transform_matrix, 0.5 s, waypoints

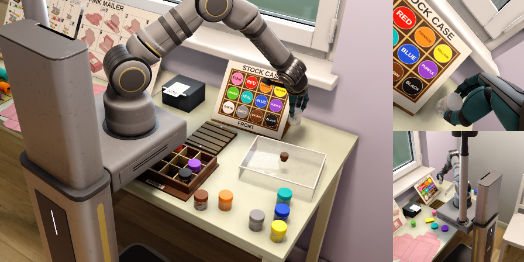R 524 -251 121, 0 -1 -100, 100 2 0, 33, tips 13 15 104, 18 61 105, 3 61 105. Base. Camera -614 -744 894, 64 50 -58, 63 -78 2
matrix: -0.015 1.000 0.002 0.524 1.000 0.015 -0.006 -0.251 -0.007 0.002 -1.000 0.121; gripper: 0.033; thumb: 0.013 0.015 0.104; index: 0.018 0.061 0.105; middle: 0.003 0.061 0.105
base: 0.000 0.000 0.000

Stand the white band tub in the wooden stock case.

matrix: -0.374 0.927 -0.002 0.473 0.927 0.374 0.000 -0.149 0.001 -0.002 -1.000 0.127; gripper: 0.018; thumb: 0.014 0.029 0.102; index: 0.017 0.051 0.103; middle: 0.003 0.056 0.104
